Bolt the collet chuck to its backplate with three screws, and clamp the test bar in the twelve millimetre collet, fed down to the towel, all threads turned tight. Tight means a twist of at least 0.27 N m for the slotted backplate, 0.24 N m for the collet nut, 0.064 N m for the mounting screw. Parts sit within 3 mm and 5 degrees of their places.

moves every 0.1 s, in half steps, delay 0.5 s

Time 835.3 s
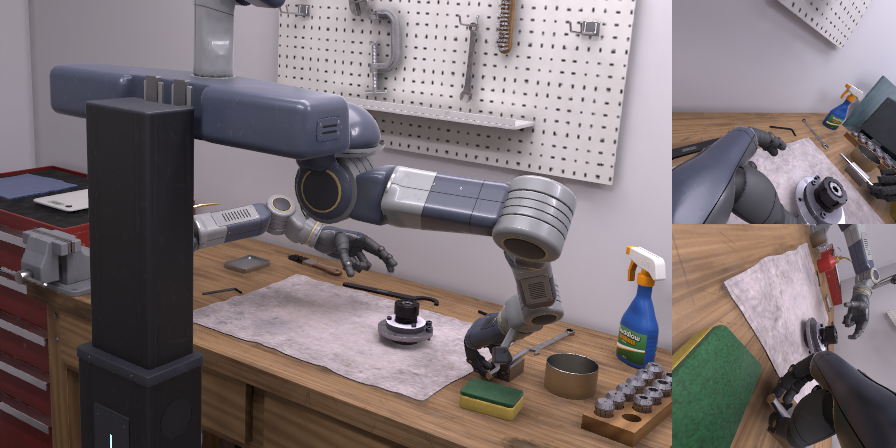C514 R578664618530587540421500561014t515531624i523559625m506561625r490540566l478539560e567570527 L525642690551547428418500442093t515507624i524399625m507399625r490460566l478461559e410631673

Rt500504500i500497499m500499500
Rt501510498i499495498m500498498r500500498l501500498
Rt501515496i498492497m500495496r500500497l501500497
Ri498492497
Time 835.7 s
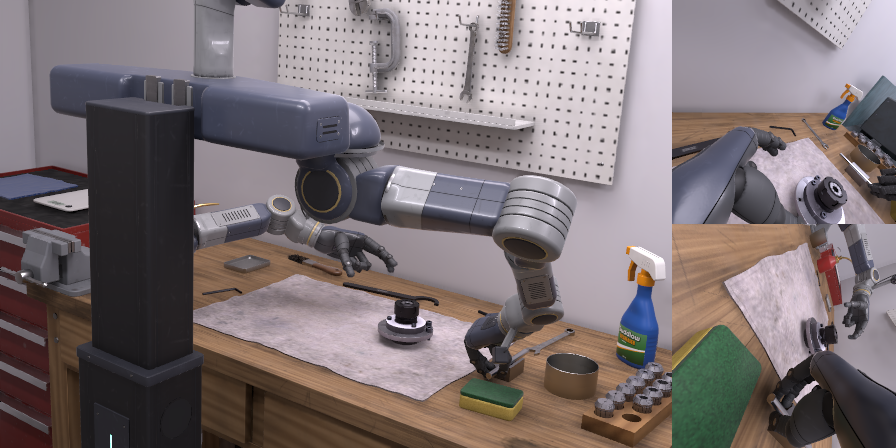C514 R578664618530587540421500561010t515531624i524555626m506556625r490540566l478539560e567570527 L525642690551547428418500442093t515507624i524399625m507399625r490460566l478461559e410631673

Rt501514496i498491497m499493497r500500497l501500497
Rr500500497
Rl500500498
Rm500494497r500500497l500500498
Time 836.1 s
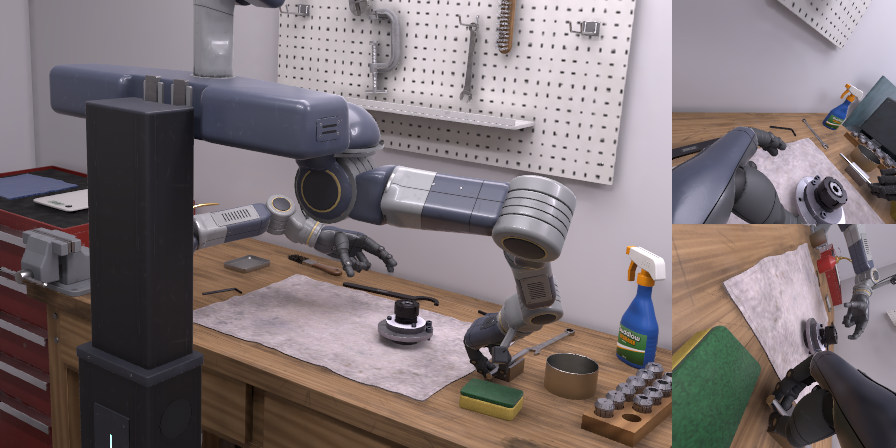C514 R578664618530587540421500561008t515531624i524553626m506554625r490540566l479539560e567570527 L524642690551547428418500442093t515507624i524399625m507399625r490460566l478461559e410631673

hold
Rr499500497l500501498
hold
hold
